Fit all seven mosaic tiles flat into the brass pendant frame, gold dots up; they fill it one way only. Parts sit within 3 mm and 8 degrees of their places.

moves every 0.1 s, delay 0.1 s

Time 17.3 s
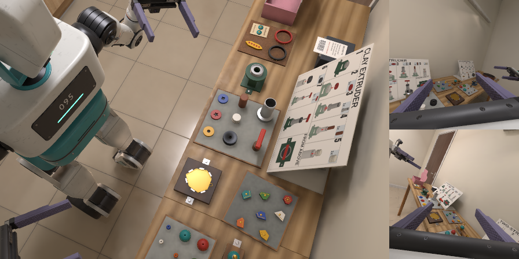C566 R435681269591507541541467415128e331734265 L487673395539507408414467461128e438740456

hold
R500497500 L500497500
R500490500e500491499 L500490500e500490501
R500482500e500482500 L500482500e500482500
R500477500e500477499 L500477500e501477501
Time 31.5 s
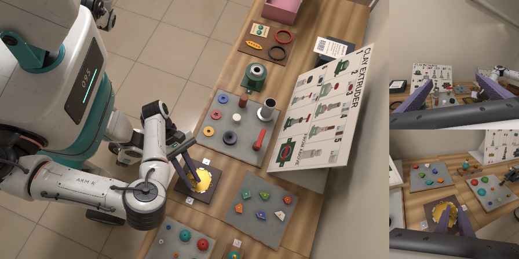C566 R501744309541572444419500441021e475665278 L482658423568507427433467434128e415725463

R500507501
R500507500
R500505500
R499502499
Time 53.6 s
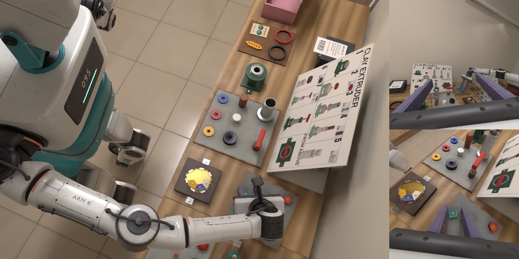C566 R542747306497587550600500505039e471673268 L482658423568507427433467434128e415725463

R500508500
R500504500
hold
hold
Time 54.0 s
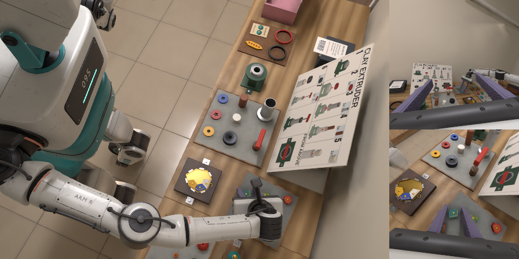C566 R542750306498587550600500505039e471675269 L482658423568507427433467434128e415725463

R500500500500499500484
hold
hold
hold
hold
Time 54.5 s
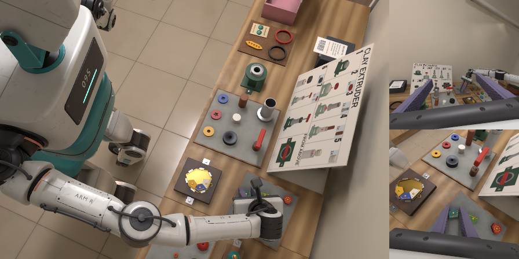C566 R542750306497587550600500506028e471675270 L482658423568507427433467434128e415725463

hold
R500500500500500500493
R500500500500500500504
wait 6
R500495500
R500491500499501500500
R500491500499505500500
R500494500500509500500
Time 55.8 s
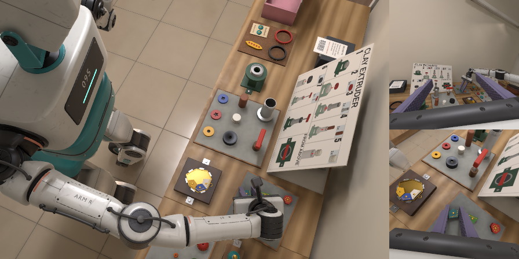C566 R542749306497587550600500506028e471674268 L482658423568507427433467434128e415725463

R499495500501514500500e490489474
R498495501501517500500
R497495502501519500500
R496496502501519500500
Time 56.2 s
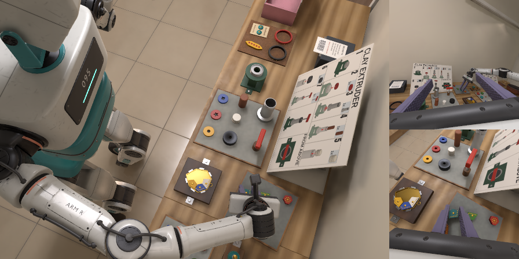C566 R542746306507587549599500486028e466669258 L482658423568507427433467434128e415724463

R495496501500519500500
R494496501500519500500
R493496502500519500500
R492497502500519501500
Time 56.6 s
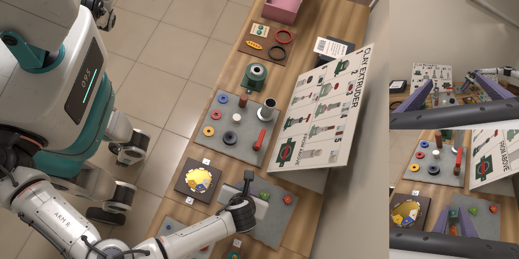C566 R540744307522587545591499458028e459663248 L482658423568507427433467434128e415725463

R491497502500519501500
R491498502500519500500
R490498503500519500500
R489498503500519501500e497481501
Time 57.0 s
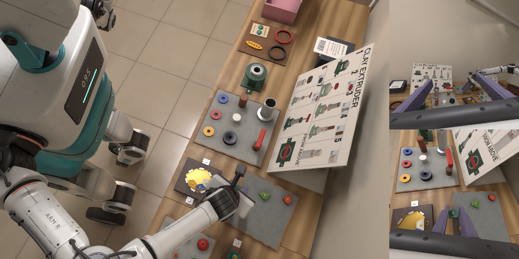C566 R536743308534587537575499433028e456654245 L482658423568507427433467434128e415725463

R488498503500519501500e497491499
R488498502500519500500e496499496
R489498502500519500500e497506495
R488499502500520501500e501504500
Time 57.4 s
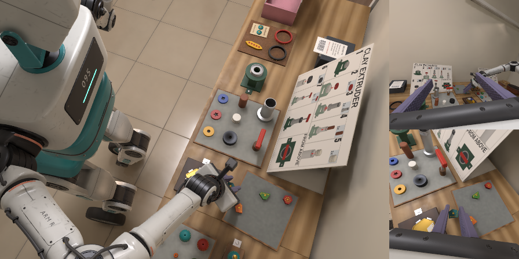C566 R531742309543587526553499415028e455649245 L482658423568507427433467434128e415725463

R488499503500520500500e503500503
R487499503500519500500e504500504
R487499503500520500500e507502507
R487500502500520500500e508503508
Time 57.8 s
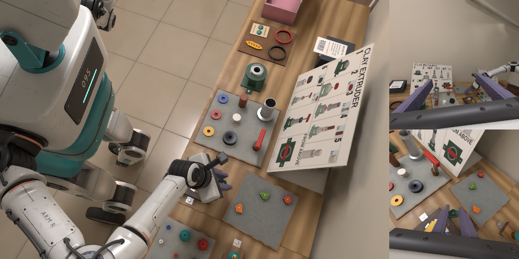C566 R526741310548587513526499403028e455651245 L482658423568507427433467434128e415725463

R486500503500519500500e510501512
R486500503500519500500
R487500503500519500500
R487501502500519500500
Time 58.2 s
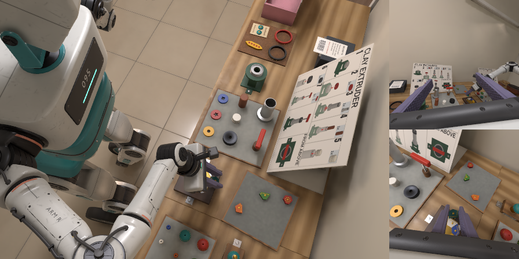C566 R520741311550587498497500400028e460652250 L482658423568507427433467434128e415725463

R486501502500519500500
R486501502500519500500
R487500503500519500500e512501519
R488501502500519501500
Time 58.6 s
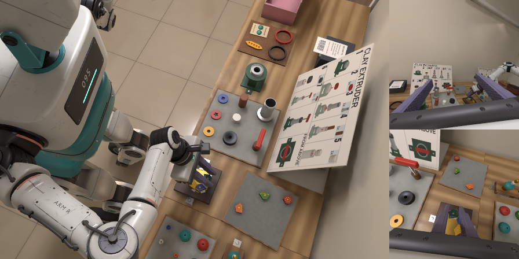C566 R514741312548586484468500405028e465654256 L482658423568507427433467434128e415725463

R488501502500519501500
R488502502500519500500
R489502502499519500500
R490502502499519500500e509504520
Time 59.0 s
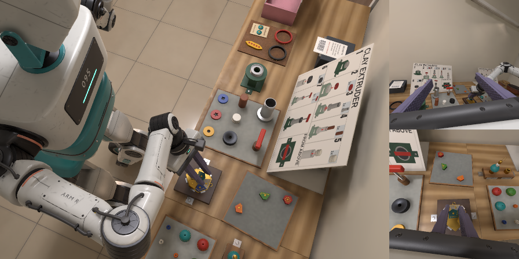C566 R508742313541587471442500418028e469656264 L482658423568507427433467434128e415725463

R490501502500519500500e507498518
R490501501500519500500e506500516
R492502501500519500500e505504513
R493503501500519500500
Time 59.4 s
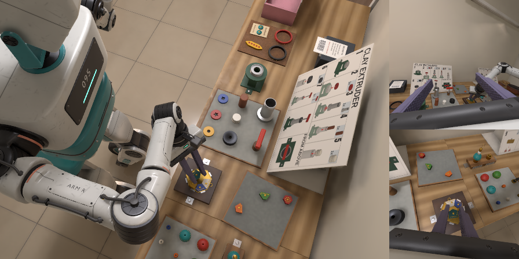C566 R504743314530587460421500439028e473657272 L482658423568507427433467434128e415725463

R494503501500519500500
R495502501500518500500
R496502500500515500500
R497503500500511500500
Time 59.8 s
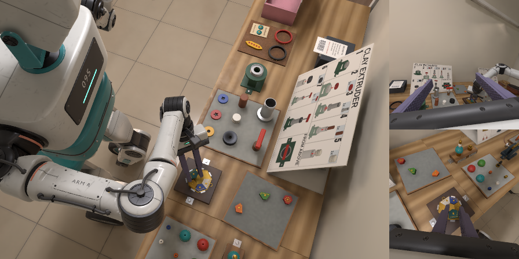C566 R501744315518587453407500464028e474660277 L482658423568507427433467434128e415725463

R499502500500506500500
hold
hold
R498500500
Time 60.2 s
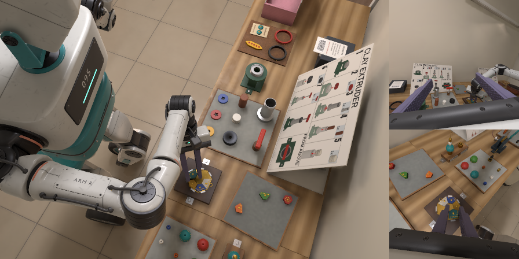C566 R500744315512586451403500475028e475661278 L482658423568507427433467434128e415725463

R497501500
R497503500
R499504500
R500504500
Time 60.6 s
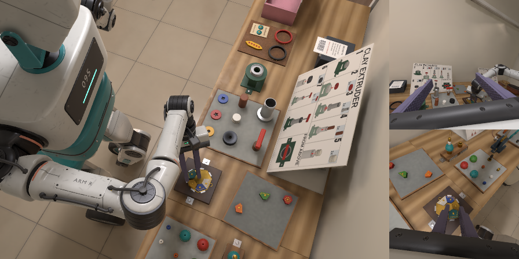C566 R499745315513586451403500474028e475662278 L482658423568507427433467434128e415725463

R500504500
R501503499
R503501499
R502501499
